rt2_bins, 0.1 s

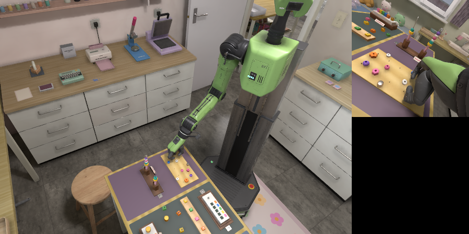R 414 -222 805, 3 10 -99, 96 -29 0, 12, tips 17 28 107, 18 66 108, 7 44 75, -10 40 66. Base. Camera 1085 235 1925, -58 -42 -70, -62 79 5

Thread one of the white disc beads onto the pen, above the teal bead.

0 130 130 126 127 128 129 223 128 128 128 128 128 128 128 128 128 128 128 128 128 128 128
